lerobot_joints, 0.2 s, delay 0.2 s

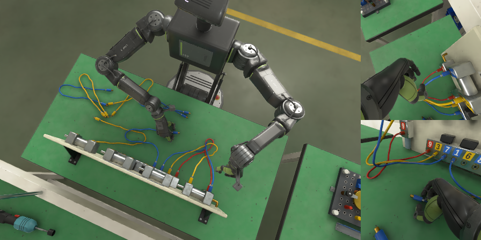R joints 70 35 -95 110 -141 41 -94, 441 34 847, -15 48 -86, 95 31 1, 14, tips 18 26 106, 17 67 107, 7 43 74, -10 40 66, -22 39 59. L joints 105 53 -87 83 -92 98 -48, 558 314 1082, 29 -53 -80, 5 -82 57, 15, tips 17 -26 106, 17 -68 107, 6 -44 74, -10 -41 66, -21 -39 59. Torso joints 400. Base. Camera 642 158 2110, -22 -9 -97, -39 92 0
{"right_j1.pos": 69.9, "right_j2.pos": 34.6, "right_j3.pos": -95.0, "right_j4.pos": 110.2, "right_j5.pos": -141.1, "right_j6.pos": 40.8, "right_j7.pos": -94.0, "right_grip.pos": 15, "right_thumb_x.pos": 17.6, "right_thumb_y.pos": 25.9, "right_thumb_z.pos": 106.5, "right_index_x.pos": 17.3, "right_index_y.pos": 67.1, "right_index_z.pos": 107.5, "right_middle_x.pos": 6.6, "right_middle_y.pos": 43.2, "right_middle_z.pos": 74.2, "right_ring_x.pos": -9.7, "right_ring_y.pos": 40.0, "right_ring_z.pos": 66.1, "right_little_x.pos": -21.7, "right_little_y.pos": 39.4, "right_little_z.pos": 59.0, "left_j1.pos": 105.1, "left_j2.pos": 52.7, "left_j3.pos": -87.1, "left_j4.pos": 83.4, "left_j5.pos": -92.1, "left_j6.pos": 97.7, "left_j7.pos": -48.0, "left_grip.pos": 15, "left_thumb_x.pos": 17.4, "left_thumb_y.pos": -26.0, "left_thumb_z.pos": 106.1, "left_index_x.pos": 17.3, "left_index_y.pos": -67.8, "left_index_z.pos": 107.5, "left_middle_x.pos": 6.4, "left_middle_y.pos": -43.8, "left_middle_z.pos": 74.0, "left_ring_x.pos": -9.7, "left_ring_y.pos": -40.5, "left_ring_z.pos": 65.6, "left_little_x.pos": -21.1, "left_little_y.pos": -39.5, "left_little_z.pos": 59.2, "t1.pos": 399.8, "forward.pos": 0.0, "left.pos": 0.0, "turn_left.pos": 0.0}

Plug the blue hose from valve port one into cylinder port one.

{"right_j1.pos": 70.3, "right_j2.pos": 33.0, "right_j3.pos": -95.4, "right_j4.pos": 106.5, "right_j5.pos": -139.4, "right_j6.pos": 39.1, "right_j7.pos": -95.7, "right_grip.pos": 14, "right_thumb_x.pos": 16.9, "right_thumb_y.pos": 26.8, "right_thumb_z.pos": 106.4, "right_index_x.pos": 17.3, "right_index_y.pos": 68.0, "right_index_z.pos": 107.4, "right_middle_x.pos": 6.6, "right_middle_y.pos": 43.5, "right_middle_z.pos": 73.5, "right_ring_x.pos": -10.7, "right_ring_y.pos": 40.6, "right_ring_z.pos": 65.9, "right_little_x.pos": -21.4, "right_little_y.pos": 39.4, "right_little_z.pos": 58.5, "left_j1.pos": 105.0, "left_j2.pos": 52.6, "left_j3.pos": -87.1, "left_j4.pos": 83.2, "left_j5.pos": -92.1, "left_j6.pos": 97.7, "left_j7.pos": -48.1, "left_grip.pos": 15, "left_thumb_x.pos": 17.4, "left_thumb_y.pos": -25.5, "left_thumb_z.pos": 105.9, "left_index_x.pos": 17.7, "left_index_y.pos": -68.2, "left_index_z.pos": 107.7, "left_middle_x.pos": 5.7, "left_middle_y.pos": -44.0, "left_middle_z.pos": 74.0, "left_ring_x.pos": -9.7, "left_ring_y.pos": -40.5, "left_ring_z.pos": 65.1, "left_little_x.pos": -20.9, "left_little_y.pos": -39.5, "left_little_z.pos": 59.4, "t1.pos": 399.8, "forward.pos": 0.0, "left.pos": 0.0, "turn_left.pos": 0.0}
